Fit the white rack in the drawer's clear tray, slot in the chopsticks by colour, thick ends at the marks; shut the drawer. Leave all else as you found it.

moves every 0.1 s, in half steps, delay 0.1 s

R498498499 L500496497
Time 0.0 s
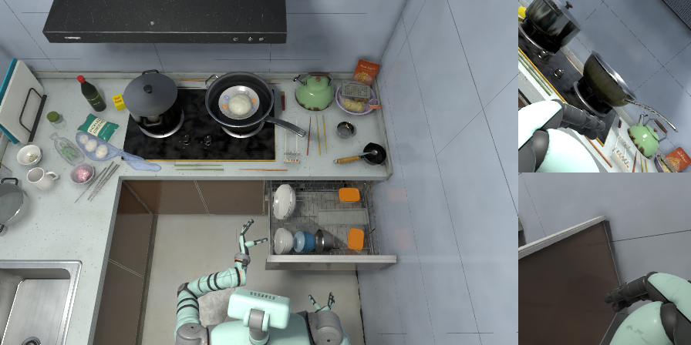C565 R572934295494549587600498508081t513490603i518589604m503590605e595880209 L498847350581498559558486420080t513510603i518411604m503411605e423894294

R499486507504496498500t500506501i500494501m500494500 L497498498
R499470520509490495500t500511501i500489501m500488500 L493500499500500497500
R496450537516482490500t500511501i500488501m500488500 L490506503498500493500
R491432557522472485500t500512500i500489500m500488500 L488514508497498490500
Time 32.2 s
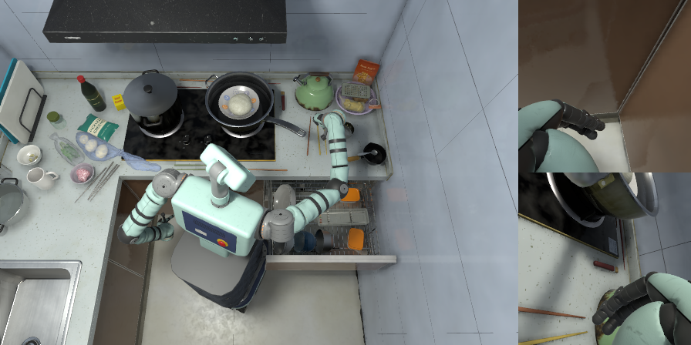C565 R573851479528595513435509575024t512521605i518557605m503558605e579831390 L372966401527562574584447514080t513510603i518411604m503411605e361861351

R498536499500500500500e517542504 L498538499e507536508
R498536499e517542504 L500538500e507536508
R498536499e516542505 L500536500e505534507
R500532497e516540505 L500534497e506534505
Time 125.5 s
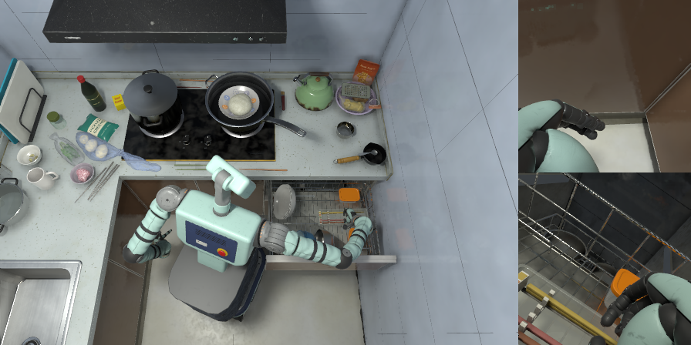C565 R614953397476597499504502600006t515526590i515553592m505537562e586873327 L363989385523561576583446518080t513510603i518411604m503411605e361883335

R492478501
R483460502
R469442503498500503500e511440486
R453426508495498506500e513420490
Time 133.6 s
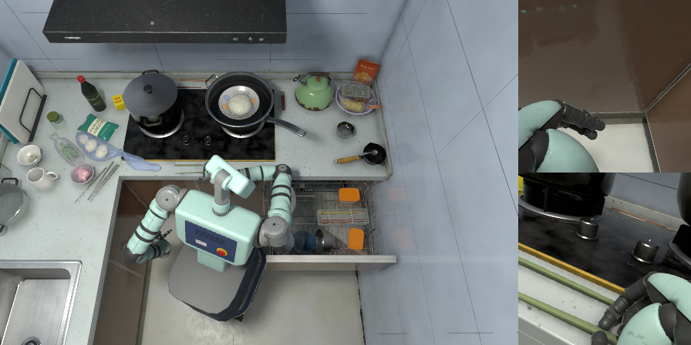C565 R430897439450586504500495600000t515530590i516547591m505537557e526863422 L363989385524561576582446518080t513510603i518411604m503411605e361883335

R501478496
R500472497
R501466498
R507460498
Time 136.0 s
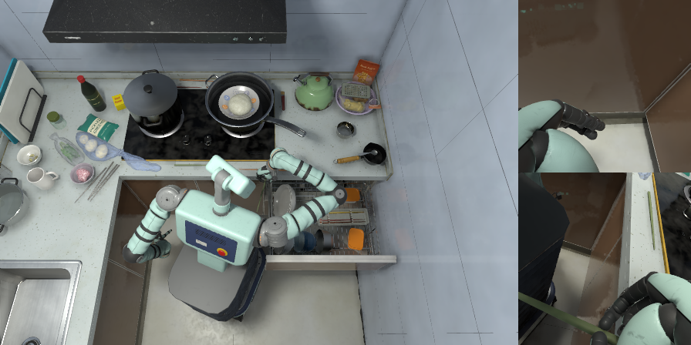C565 R509878416520593468411531533000t515530590i516547591m505537557e582845386 L363989385524561576583446518080t513510603i518411604m503411605e361883335

R586522453502452491500
R585526455501452493500
R583530456501454493500
R582532458499456494500
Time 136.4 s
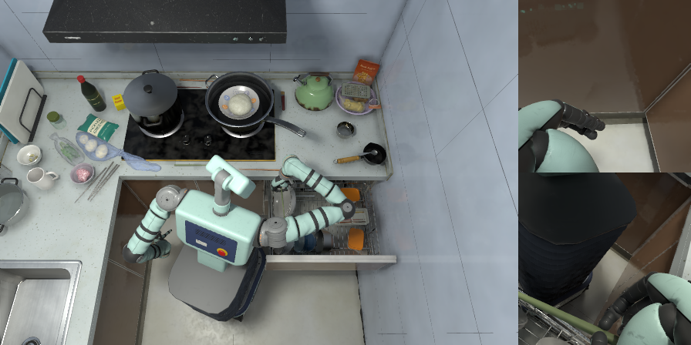C565 R528884406535592480407536500000t515530590i516547591m505537557e589846371 L363989385524561576583446518080t513510603i518411604m503411605e361883335

R581534457498456496500e513508429
R576536459497456498500
R575540460496458499500
R576542463496460499500
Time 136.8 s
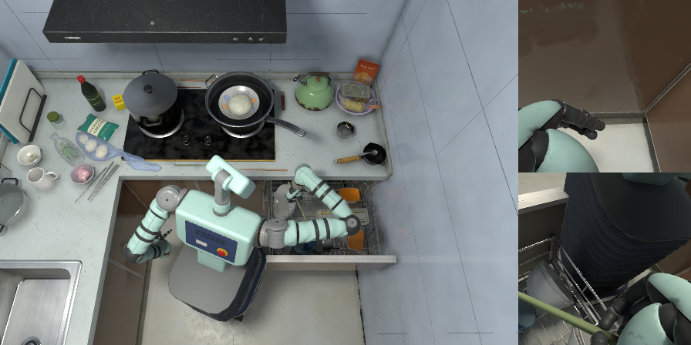C565 R546892398541591493412537469000t515530590i516547591m505537557e592847354 L363989385523561576583446518080t513510603i518411604m503411605e361883335

R574546465493460499500
R575550467492460501500
R575556470490460500500
R576562471488458498500
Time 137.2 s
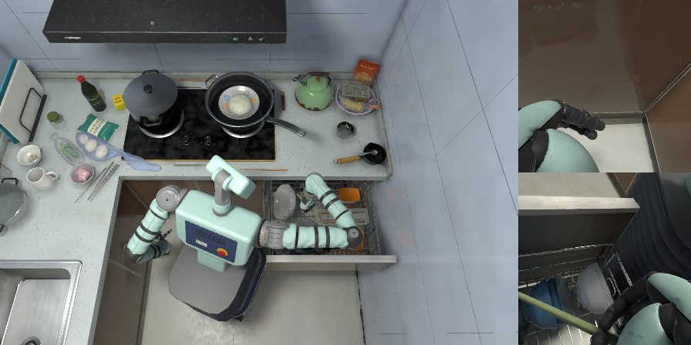C565 R563902391540592501425533442000t515530590i516547591m505537557e592846342 L363989385523561576583446518080t513510603i518411604m503411605e361883335

R577568477486458499500
R576574481484458498500
R576580489481456495500
R574582497481456492500
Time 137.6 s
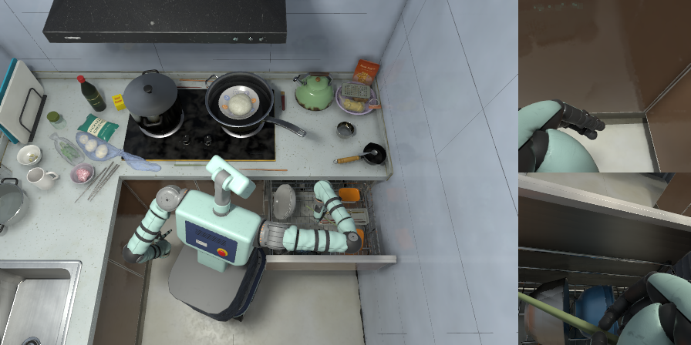C565 R580918386538592504447526419000t515530590i516547591m505537557e592853339 L363989385523561576583446518080t513510603i518411604m503411605e361883335

R568584508482458491500
R561584513480460489500
R557584522482464488500e472594532
R553582530486466486500
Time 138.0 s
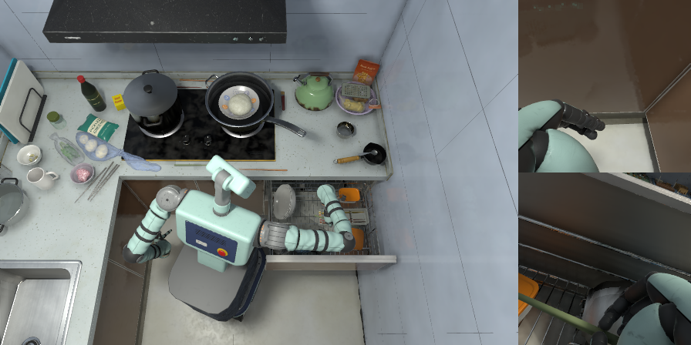C565 R598939389542591502480512403000t515530590i516547591m505537557e588875346 L363989385523561576583446518080t513510603i518411604m503411605e361883335

R548578536487472487500
R542572541492478488500
R533564542495482491500
R527552540498488493500
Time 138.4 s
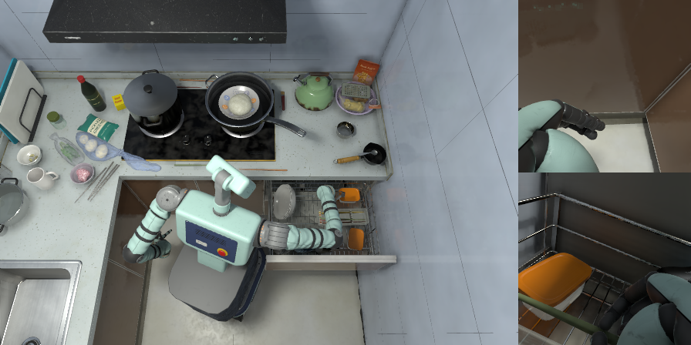C565 R608955396547588502497504400000t515530590i516547591m505537557e581888353 L363989385523561576583446518080t513510603i518411604m503411605e361883335

R521540532499492494500
R514530524
R508518516
R503510510
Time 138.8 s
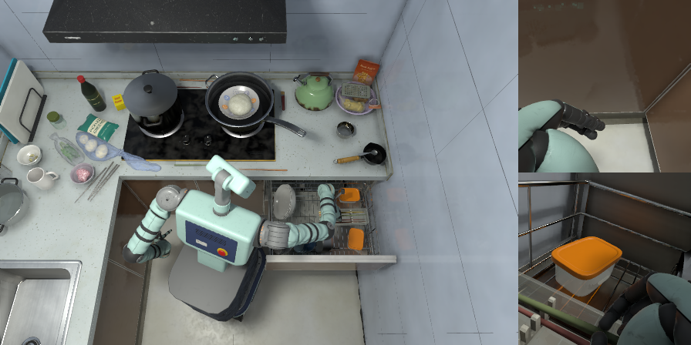C565 R613965404549587503503502400000t515530590i516547591m505537557e575894364 L363989385523561576583446518080t513510603i518411604m503411605e361883335

R500504503
hold
hold
hold
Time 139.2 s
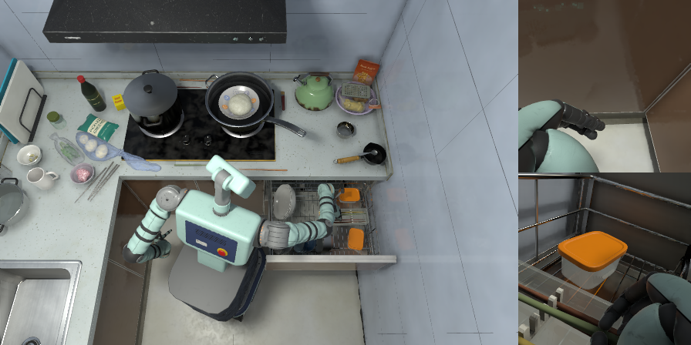C565 R614967405550587504503502400000t515530590i516547591m505537557e573895366 L363989385523561576583446518080t513510603i518411604m503411605e361883335

hold
R498496499
R497496500
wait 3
R498504496500502497500
R499510492498504496500
